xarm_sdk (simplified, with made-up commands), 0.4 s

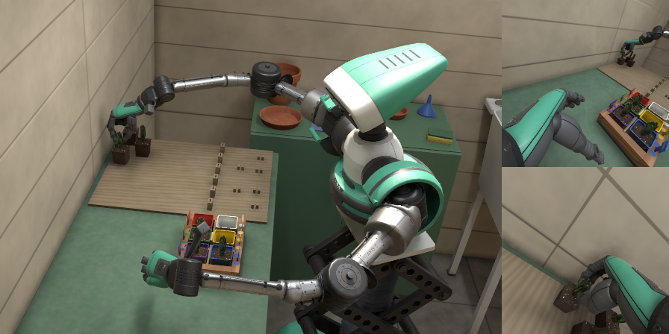R 693 -447 960, 15 -5 -99, 94 -31 16, 10, tips 15 33 124, 24 60 125, 6 56 125, -10 40 63, -21 39 58. L 606 217 983, -42 -55 -72, -79 61 0, 96, tips 15 12 123, 21 -106 124, 4 -106 125, -13 -107 122, -28 -104 102. Base. Camera 775 1342 1964, -24 -82 -52, -97 23 7
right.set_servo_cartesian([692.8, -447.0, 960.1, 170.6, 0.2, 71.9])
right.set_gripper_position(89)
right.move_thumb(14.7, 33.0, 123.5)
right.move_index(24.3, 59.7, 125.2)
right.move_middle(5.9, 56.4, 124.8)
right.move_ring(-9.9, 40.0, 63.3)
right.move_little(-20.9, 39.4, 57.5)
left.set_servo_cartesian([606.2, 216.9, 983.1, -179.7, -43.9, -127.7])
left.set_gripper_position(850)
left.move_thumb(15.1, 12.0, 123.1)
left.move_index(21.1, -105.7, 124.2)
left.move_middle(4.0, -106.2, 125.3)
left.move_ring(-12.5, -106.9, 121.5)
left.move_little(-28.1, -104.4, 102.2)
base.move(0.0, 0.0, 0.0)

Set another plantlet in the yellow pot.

right.set_servo_cartesian([669.8, -397.4, 1010.8, 170.4, 0.1, 72.4])
right.set_gripper_position(0)
right.move_thumb(15.1, 36.6, 122.5)
right.move_index(23.3, 55.7, 124.2)
right.move_middle(5.9, 54.1, 123.8)
right.move_ring(-9.8, 41.0, 60.6)
right.move_little(-20.8, 39.4, 54.8)
left.set_servo_cartesian([606.0, 217.2, 983.4, -179.6, -43.9, -127.7])
base.move(0.2, -0.1, 0.0)
